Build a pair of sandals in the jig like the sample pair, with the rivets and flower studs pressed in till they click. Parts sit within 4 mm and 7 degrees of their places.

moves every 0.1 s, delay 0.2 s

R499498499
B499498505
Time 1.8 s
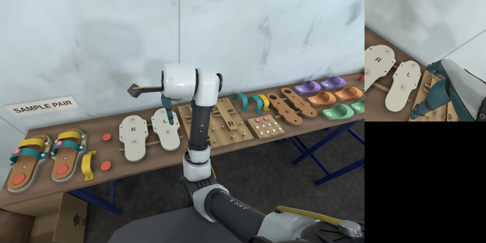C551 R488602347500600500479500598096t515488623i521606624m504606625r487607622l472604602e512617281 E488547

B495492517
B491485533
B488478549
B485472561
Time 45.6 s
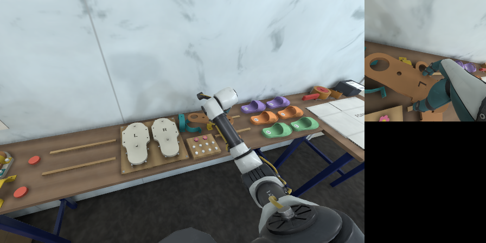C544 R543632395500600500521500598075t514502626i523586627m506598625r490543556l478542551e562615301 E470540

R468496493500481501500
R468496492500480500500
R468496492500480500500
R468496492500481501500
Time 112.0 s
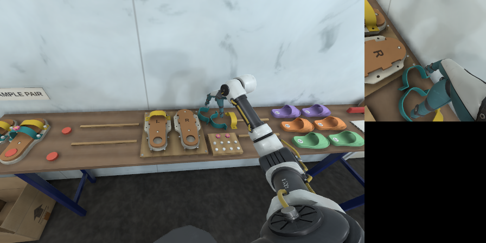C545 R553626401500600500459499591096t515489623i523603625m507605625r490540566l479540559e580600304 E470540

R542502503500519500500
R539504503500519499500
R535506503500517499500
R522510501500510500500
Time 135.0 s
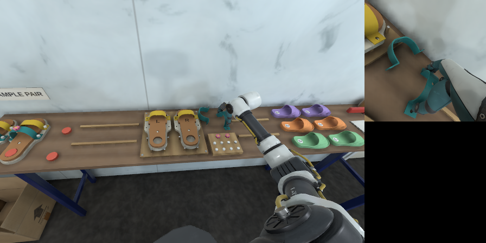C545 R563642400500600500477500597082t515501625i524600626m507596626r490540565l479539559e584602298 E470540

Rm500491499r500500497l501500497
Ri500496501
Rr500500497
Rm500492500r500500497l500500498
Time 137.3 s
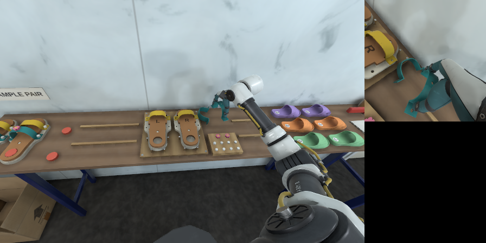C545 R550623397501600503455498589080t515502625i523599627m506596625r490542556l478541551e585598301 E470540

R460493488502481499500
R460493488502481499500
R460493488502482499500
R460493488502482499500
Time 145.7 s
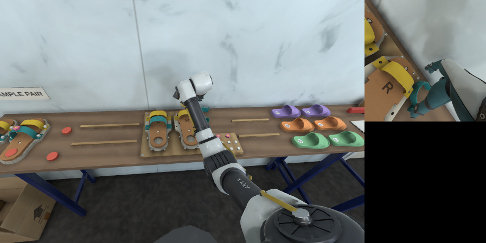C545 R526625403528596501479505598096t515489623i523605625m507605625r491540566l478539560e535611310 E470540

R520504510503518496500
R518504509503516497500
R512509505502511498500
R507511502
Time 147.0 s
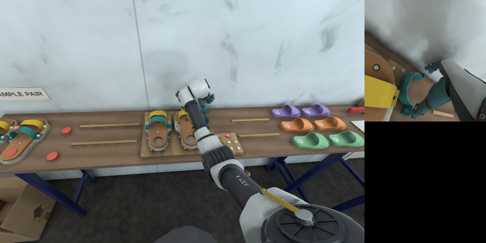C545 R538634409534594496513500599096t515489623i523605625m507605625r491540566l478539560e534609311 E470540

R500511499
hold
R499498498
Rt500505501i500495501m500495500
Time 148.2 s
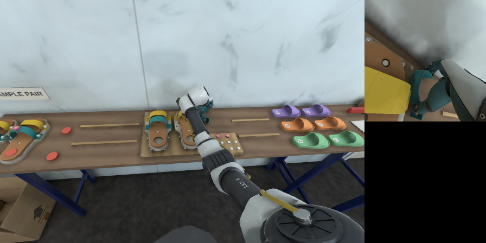C545 R538642409533594495513500599081t515499625i523595626m506596625r491540566l478539560e534611310 E470540

Rt499502500i500501500m500499500
Rt500508501i499500500m500497500r500500499l500501499
Rt500513501i500498500m500494500r500500497l501500497
Ri500496501l501501497
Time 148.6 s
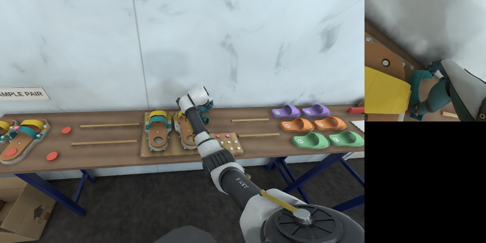C545 R538642409533594495513500599081t515499624i524595626m507595625r491540565l478539559e534611310 E470540

Rt500510501i500495501r500500497
Rm500493500r499500497l501501497
hold
Rr500500497
Rr500501497l500500498
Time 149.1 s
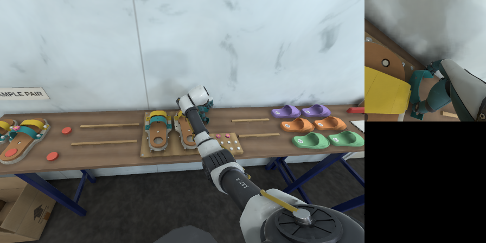C545 R538642409533594495513500599079t515500625i524594626m507595625r490540560l479540555e534611310 E470540

R502497499501500504500
R505496498502500512500
R507495498502500517500r500501498l500501498
R508495498502500520500
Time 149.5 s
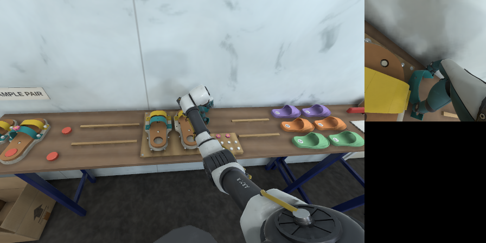C545 R539641409523597497513500599079t515500625i524594626m507595625r490541558l479540553e538611309 E470540

R507496498503500520500
R507496497503500520500t501510501r499501499l500501499
R507496497502500520500
R508497498502500520500
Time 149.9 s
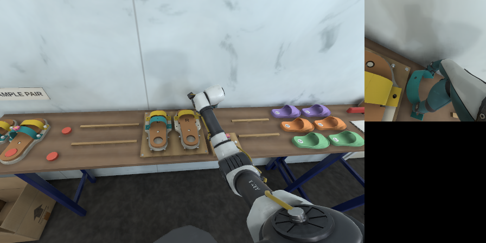C545 R541641409498600500513500599079t515500625i524594626m507595625r490542556l478541551e551612307 E470540

R508498498503500520500
R508499498503500521500
R507500498503500521500
R507500498502500520500
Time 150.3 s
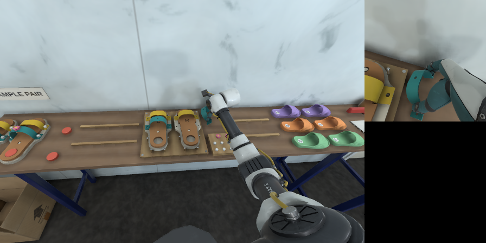C545 R543641409470595504513500599079t516500625i524594626m507595625r490543556l478542551e567610303 E470540

R506500497502500516500
R505501498
R503501498
R502501498
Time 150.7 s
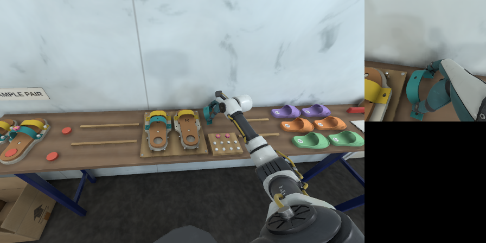C545 R545641409450586507513500599079t516500625i524594626m507595625r490543556l478542551e576607300 E470540

R502501498
R502501498
R503501498t499511500m499494500
R503502498
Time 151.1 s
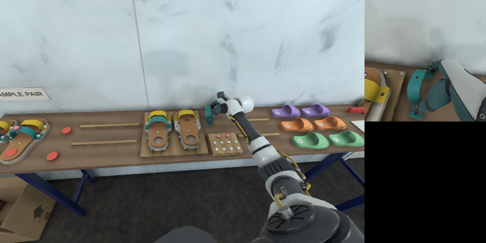C545 R546641408450586507513500599079t517500625i524594626m507594625r490543556l478542551e577607300 E470540

R503502498
R502501498
hold
R501500499500500500500
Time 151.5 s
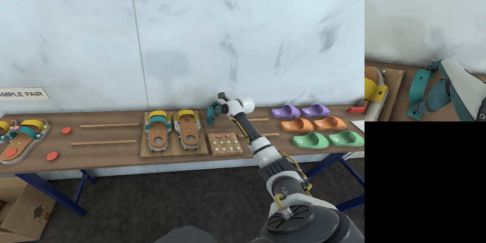C545 R547642408450586507513500599079t516500624i524594626m506595626r490543556l478542551e578606300 E470540

hold
Rt498510501i500496500
hold
Rt498508501i500497500m500496500
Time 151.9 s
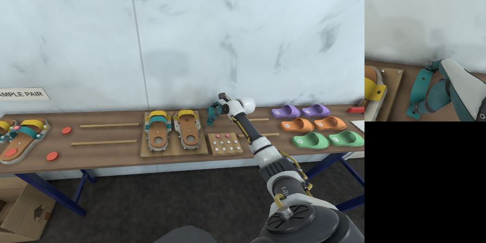C545 R547643408450586506513500599080t516500624i524595625m506595626r490543556l478542551e578606300 E470540

Rt500503500i500499500m500499500
Rt500499500i500501501m500501500
Rt500497500i500503501m500503500
Rt500495500i500504501m500505500
Rt500489499i500508499m500511500r500500503l500498504
Rt499492499m500512500r500499504l500499503
Rm499510499r500498507l501498506
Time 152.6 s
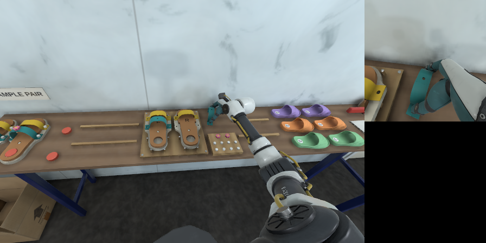C545 R547643408450586507513500599096t516491624i524602626m507603626r490542557l478541553e578606300 E470540

Rm499506499r500499504l501500503
Rt500501500m499502499r500501504l500500503
Rm500497500r500500502l500500502
Rm500495500r500500502
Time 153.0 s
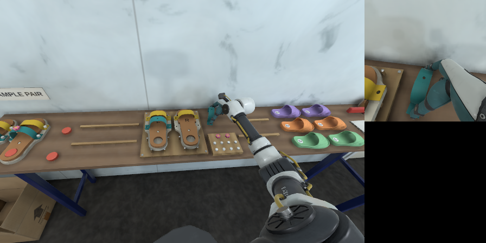C545 R547643408450586506513500599096t515489623i524602625m506610625r490541563l478540557e578606300 E470540

hold
Rr500500501l501500501
Ri500502499r500499501
hold
Rr500499501l500499501
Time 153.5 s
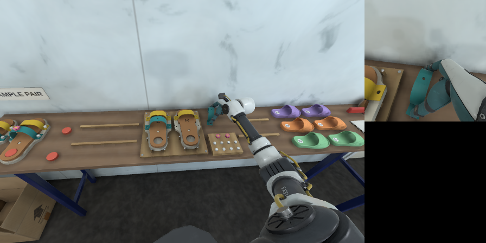C545 R547643408450586506513500599096t515489623i524602625m506606625r490541565l479540559e578606300 E470540

hold
R499497498
hold
hold
R500498499
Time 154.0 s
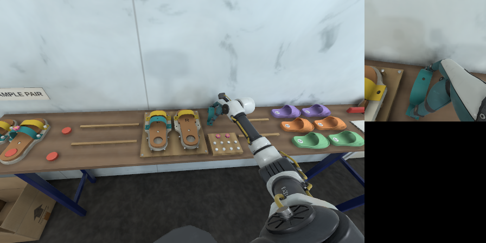C545 R547643408450586506513500599096t515489623i524600626m506606625r490540566l478539560e578606300 E470540

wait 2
R498496499499500493500
R496494499498500485500
R495493499498501482500
R495495499498501482500
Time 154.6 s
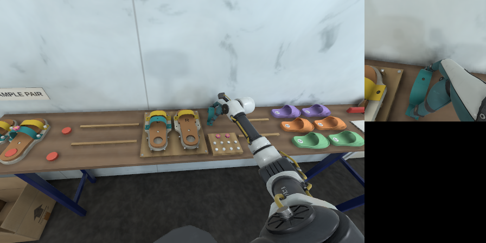C545 R547642408459591505513500599096t515489623i524600626m506606625r490540566l478539560e574607301 E470540

R496497499498501482500
R496498499497501481500
R496499499497501481500
R495499500498500483500
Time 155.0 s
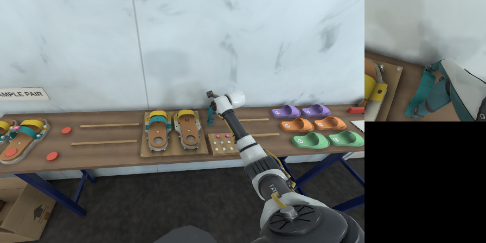C545 R546642408484599502515500599096t515489623i524600626m506606625r490540566l478539560e563611304 E470540

R497499499499500489500
hold
hold
Rt500509501i500498499m500493500
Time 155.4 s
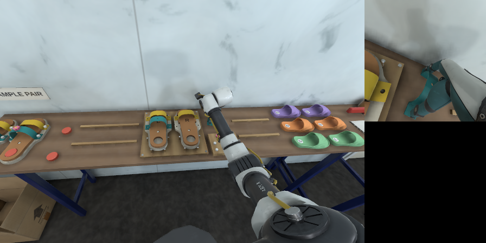C545 R546642408500600500515500599096t515489623i524600626m506606625r490540566l478539560e555612306 E470540

Rt500516501i500492499m500487500
Rt500515501m500487501
Rt499507500i500490499m500487500
Rt500504501i500499501m500499501
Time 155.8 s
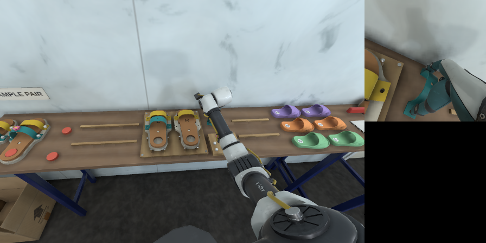C545 R546642408500600500515500599080t515500624i524595625m506595625r490540566l478539560e555612306 E470540

Rt500510501i500498501m500498500r500501498l501501498
Rt501518501i499496501m500497500r500500497
Ri499494501m500494500l501501497
Ri499492501m500492500r500500497
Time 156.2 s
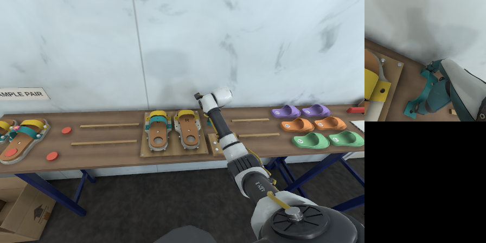C545 R546642408500600500515500599080t515500624i524595626m506595625r490540565l479539559e555612306 E470540

Ri500491501r500500497l501500498
Rl500500498
Rr500500497l500500498
hold
Rr500501497l500501498
R500493499
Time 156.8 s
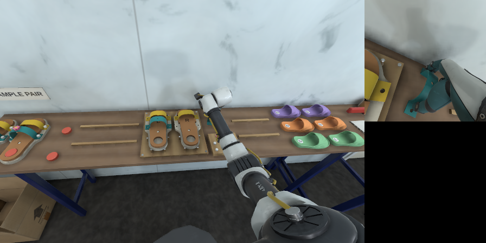C545 R546642408500600500515500599079t515501625i524595626m506595625r490540560l479540555e555612306 E470540

R500483499
R499471499r500501498l500501498
R498461498
R496463496500495500500
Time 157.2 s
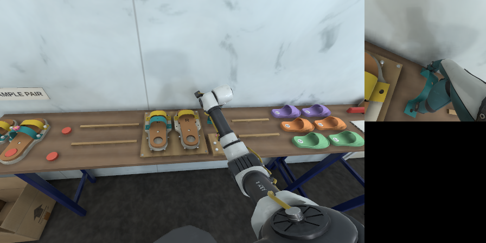C545 R546635408500600500515500599079t516501625i524595626m506595625r490541557l478541552e555610307 E470540

R493473492501488499500r500501499
R490484490501483498500
R489490489501482498500
R488493489501482499500
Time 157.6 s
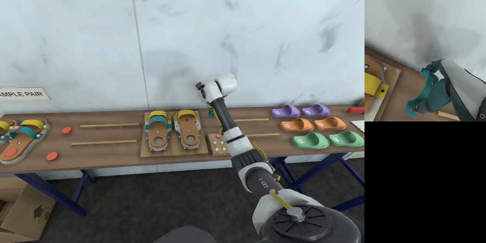C545 R543625406502600501497499600079t516501625i524595626m506595625r490542556l478542551e559608308 E470540

R488493489502481499500
R488493489502481499500
R489493489501481499500
R489493489501481499500
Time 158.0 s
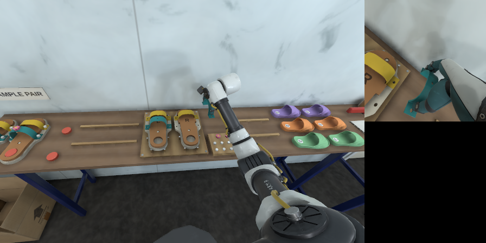C545 R538623402503600504474497597078t516501625i524595626m506595625r490542556l478542551e564608306 E470540

R488493489502482499500
R488493489502482499500
R488492489501481499500
R489493489501481499500
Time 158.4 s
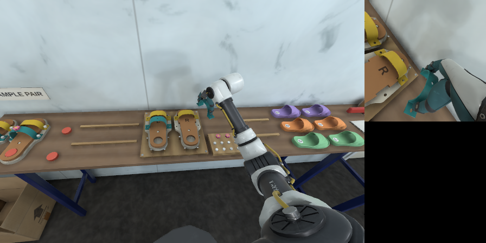C545 R534621398503600507449495586078t516501625i524595626m506595625r490542556l478542551e568607305 E470540

R488493489501482499500
R488493489502482498500
R488492489502481499500
R489493489501481499500
